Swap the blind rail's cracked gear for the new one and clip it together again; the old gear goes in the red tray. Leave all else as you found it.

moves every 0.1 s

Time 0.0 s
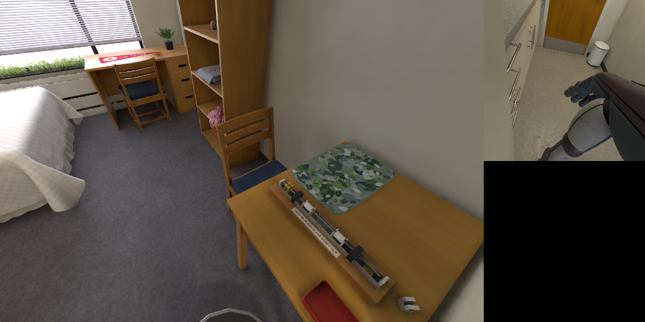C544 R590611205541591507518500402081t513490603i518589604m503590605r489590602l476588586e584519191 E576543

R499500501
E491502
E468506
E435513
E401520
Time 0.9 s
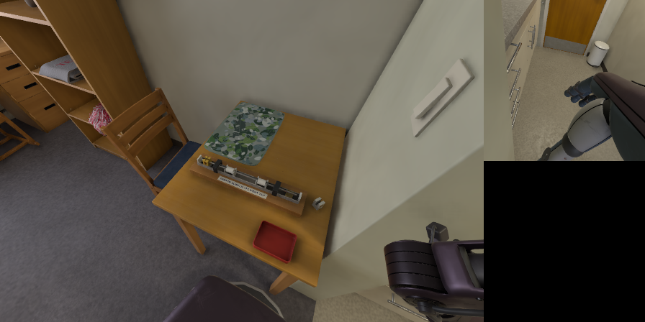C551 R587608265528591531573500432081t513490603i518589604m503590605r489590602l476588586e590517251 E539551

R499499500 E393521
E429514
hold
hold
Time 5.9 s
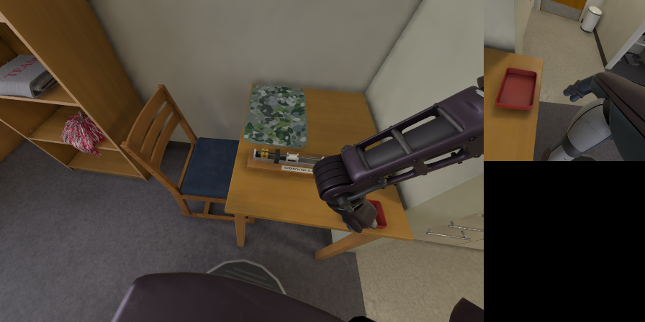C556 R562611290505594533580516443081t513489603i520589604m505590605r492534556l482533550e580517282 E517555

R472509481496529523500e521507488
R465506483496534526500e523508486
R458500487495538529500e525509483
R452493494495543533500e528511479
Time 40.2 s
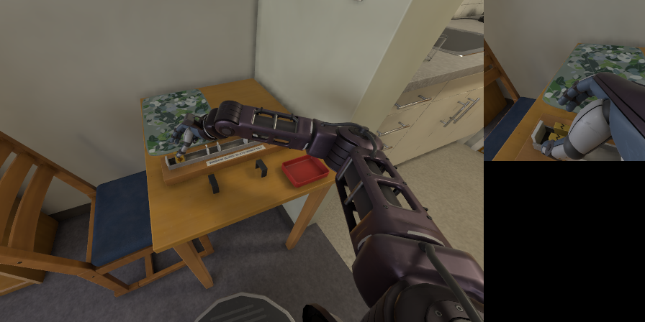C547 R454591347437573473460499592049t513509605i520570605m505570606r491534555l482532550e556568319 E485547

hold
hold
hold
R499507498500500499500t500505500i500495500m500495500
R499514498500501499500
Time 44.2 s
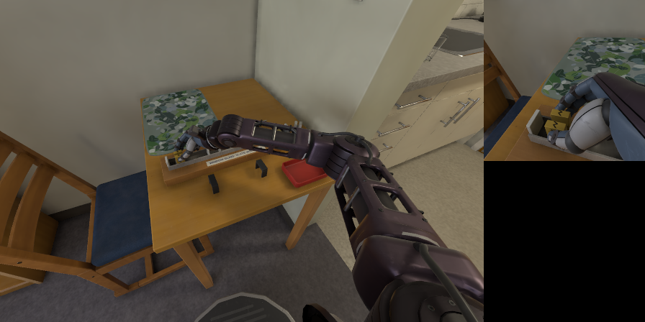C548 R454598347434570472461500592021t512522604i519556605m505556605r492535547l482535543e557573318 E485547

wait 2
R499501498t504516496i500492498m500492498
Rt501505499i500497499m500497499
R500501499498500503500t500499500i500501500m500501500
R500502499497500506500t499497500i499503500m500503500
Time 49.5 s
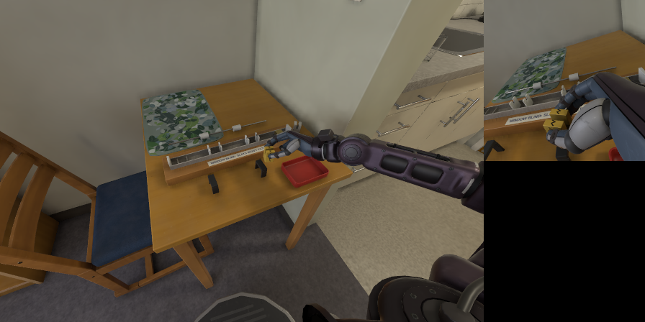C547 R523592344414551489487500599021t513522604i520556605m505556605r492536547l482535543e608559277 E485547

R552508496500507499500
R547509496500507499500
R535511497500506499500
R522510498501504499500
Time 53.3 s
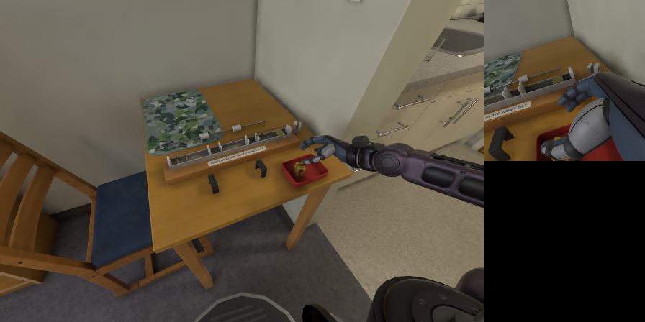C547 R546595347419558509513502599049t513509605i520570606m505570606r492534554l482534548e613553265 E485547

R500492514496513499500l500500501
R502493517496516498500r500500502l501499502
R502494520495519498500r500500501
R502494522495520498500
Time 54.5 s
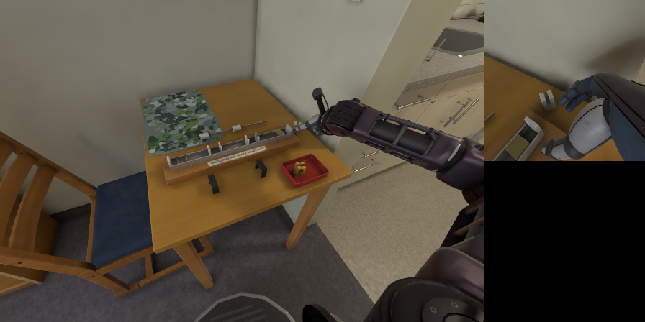C547 R550591373448571548578517560049t513509605i520570606m505570606r492534555l482533550e602559288 E485547

R501500522495519497500
R501501522495519497500
R501502523494519497500e473492530
R500504522494519497500e472475530
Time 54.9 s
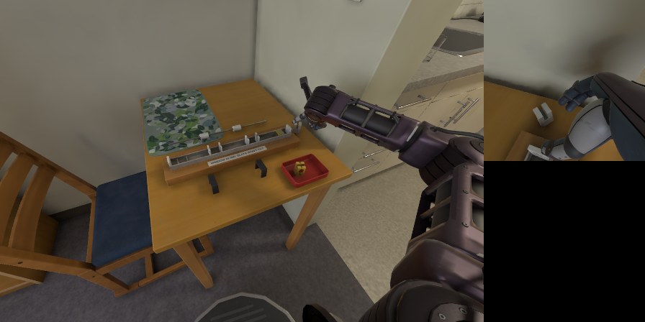C548 R551593383465577553592517536049t513509605i520570606m505570606r492534555l482533550e592560300 E485547

R501502522495520497500
R503503521495520497500
R502506521494519497500e461472524
R502509519494519497500e456476524
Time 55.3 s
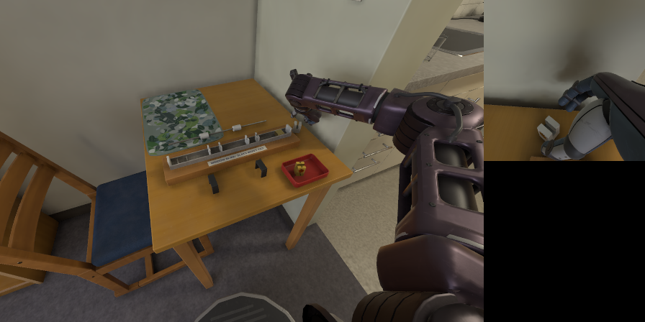C548 R552595392483582554598515508049t513509605i520570606m505570606r492534555l482533550e578548311 E485547

R500509515495518497500e458488520
R500509508496516497500e463494516
R499507503497513498500e470494511
hold
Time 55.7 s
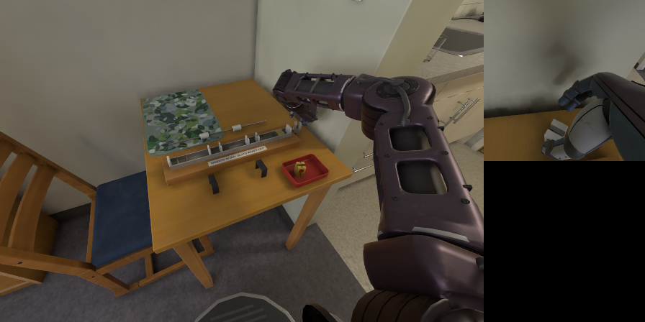C548 R553599396496585552598512487049t513509605i520570606m505570606r492534555l482533550e563543317 E485547

hold
hold
hold
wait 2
R500499499
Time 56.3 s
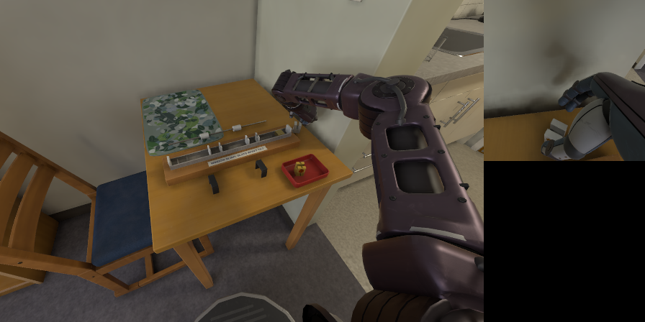C548 R553599395496585552598512487049t513509605i520570606m505570606r492534555l482533550e561543318 E485547

R501499498
hold
hold
hold
R498506500t500504500i500496500m500495500
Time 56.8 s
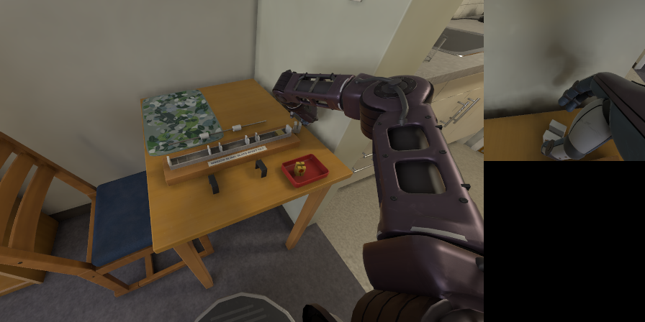C548 R553599395496585552598512487049t513509605i520570606m505570606r492534555l482533550e562543318 E485547

R497514501499500500500
R498517500t500504500i500495500m500494500
R499515499t500504500i500495500m500494500
R499511499t500504500i500494500m500494500
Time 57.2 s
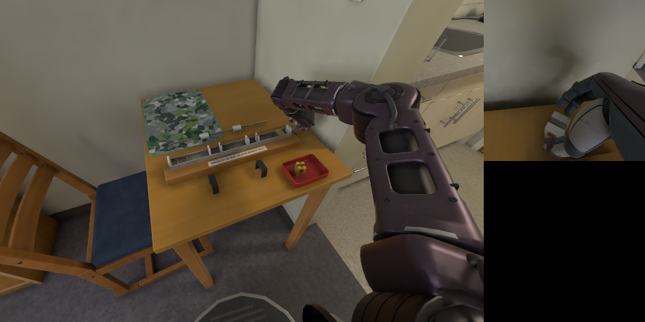C548 R553605396496586551598512487038t513513605i520564606m505563606r492534555l482533550e560547319 E485547

R499507499t500504500i500494500m500494500
R499503499t500505500i500494500m500494500
Rt500505500i500494500m500494500
Rt500505500i500494500m500494500
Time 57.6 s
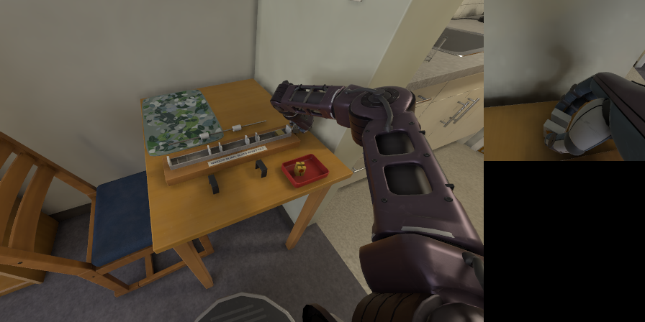C548 R553607396496586551598512487026t513518605i520557606m505556606r492534555l482533550e560548319 E485547

Rt500501500i500494500m500499500
R499494499t500505499i500497499m500497499
R499489499500499500500t501513497i499495498m500494497r500500498l500500498
R499482498501494500500t502520495i499493497m500491496
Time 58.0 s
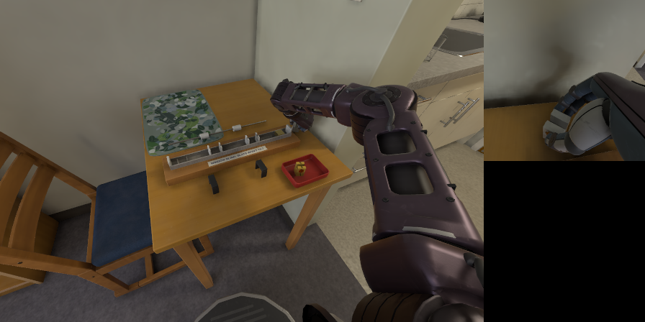C548 R552605396496586551598512487024t513518605i520555606m505554606r492534555l482533550e560547319 E485547

R497477497501489500500t502520494i499491497r500500497l501500498
R491470494500484500500t502520494i499490497m499490496l501500498e518479490
R484467491500482500500r500500498
R478468488500480500500r500500498l500500498
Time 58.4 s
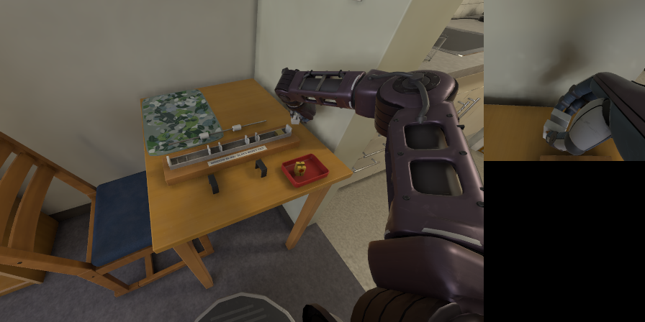C548 R549594394486586550599512507022t513520604i521554605m505554606r492534552l483533547e567539315 E485547

R474472487500480500500i498490497r500500498l500500498
R471476486500480500500
R468479485500480500500r500500498l500500498
R467482483500480500500e506489494
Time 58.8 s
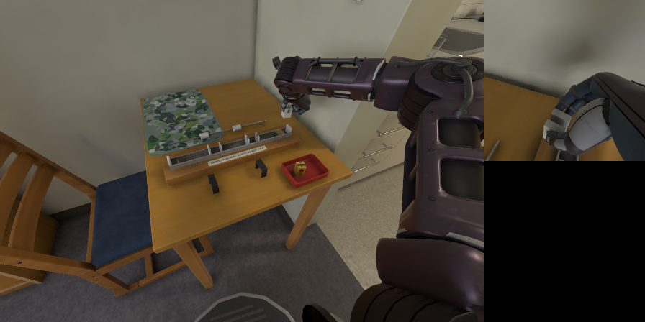C548 R537584388473586544593512534022t513520604i520555605m505554606r492533550l482533545e572534312 E485547

R466484483500480500500e504490495
R465487483500480500500r500501498l500501499e502491496
R465489483499480500500e501493497
R464489483499480500500e500494498
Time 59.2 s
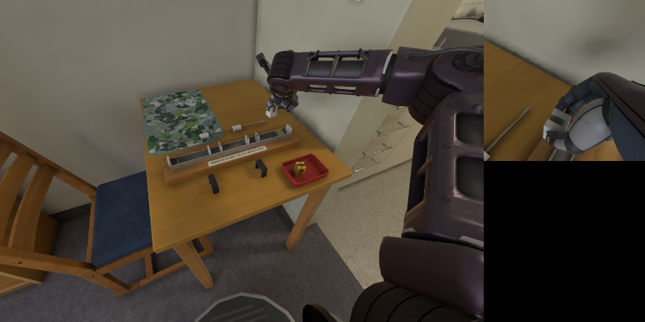C548 R525580382463586536582512556022t513520604i520555605m505554606r492534548l482533544e573530310 E485547

R464491482500480501500e499496499
R464493482500480501500r499501499l500501499e498497500
R463493483500480500500e496497501
R463494483500480500500e494497502
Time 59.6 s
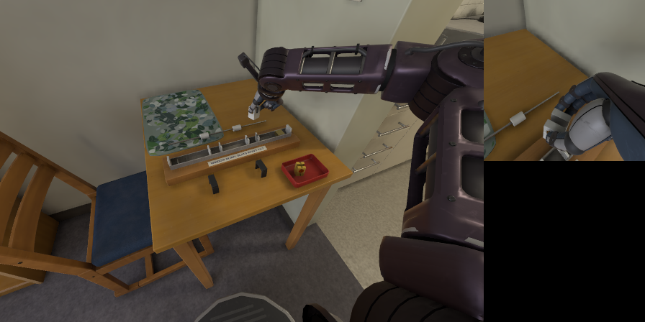C547 R508576374454586522561512579022t513520604i520555605m505554606r491535547l482535543e572529310 E485547

R463496483500480500500e492498503
R463497482500480500500e492499503
R464498483500480500500e490499504
R463500482500480501500
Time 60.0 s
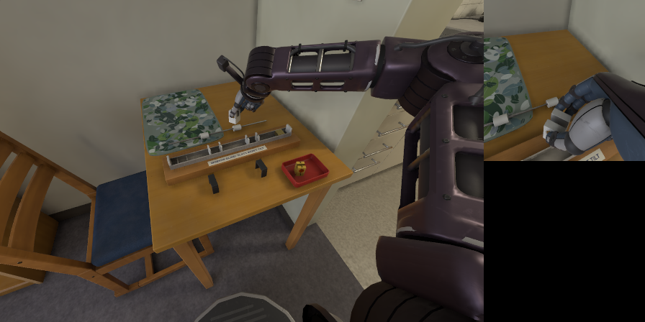C548 R493575367450586509536512592022t513520604i520555605m505554606r491535547l482535543e568527311 E485547

R463501483500480501500
R462503482500480500500
R462503483500480500500
R463505483500480500500e482502507
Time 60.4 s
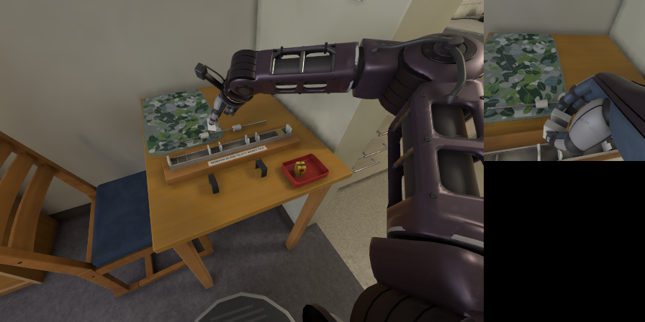C547 R478576359449586494509512599022t513520604i520555605m505554606r491535547l482535543e562529314 E485547

R464506483500480500500e481503507
R464509483500480500500e480506508
R464512483500480501500e479511509
R466517485500481501500e478514509
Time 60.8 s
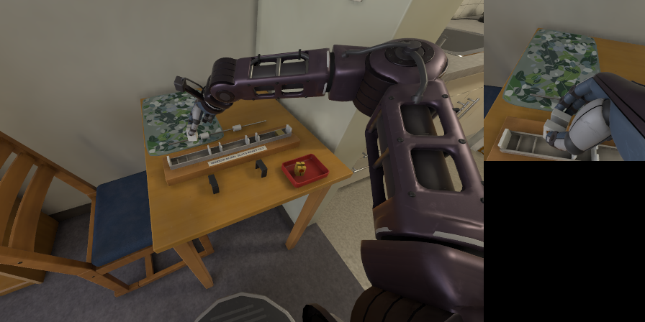C547 R464580352453586480481512597022t513520604i520555605m505554606r491535547l482535543e554531317 E485547

R470521486500481500500e480516508
R479522490500483500500
R487522494500485500500
R494519497
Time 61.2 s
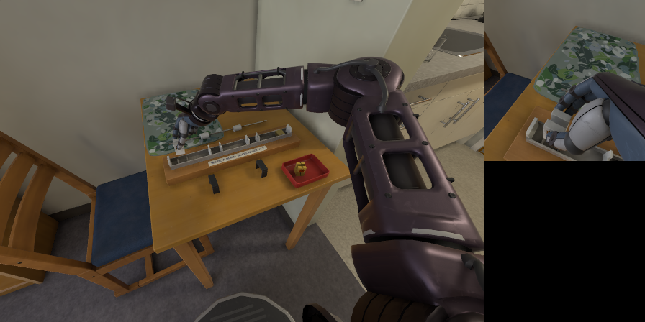C548 R455589348459586469458512590022t513520604i520555605m505554606r491535547l482535543e547538320 E485547

R498516498500497500500
R500510498
R500506499
hold
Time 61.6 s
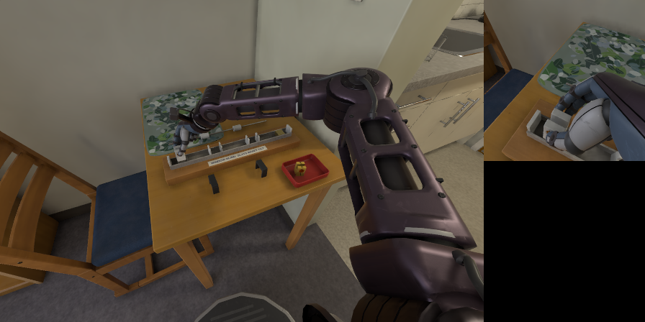C548 R455593348460586468455513589022t513520604i520555605m505554606r491535547l482535543e547541321 E485547

hold
hold
R500500499503499500500
R500501499504498500500
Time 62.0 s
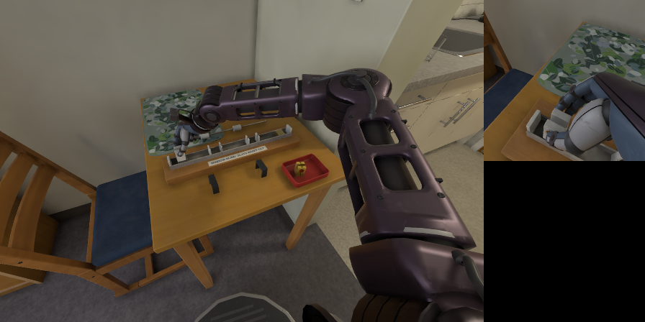C548 R455594348460586469455511589022t513520604i520555605m505554606r491535547l482535543e547541321 E485547

R500504499504498500500
R499506499
R499508499
R500509499
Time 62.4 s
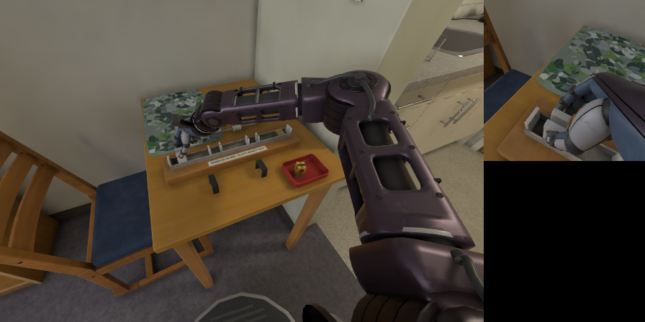C548 R455596348460587471454508588022t513520604i520555605m505554606r491535547l482535543e547543321 E485547

R500509499
R500507499
R499504499
R499502499500500499500
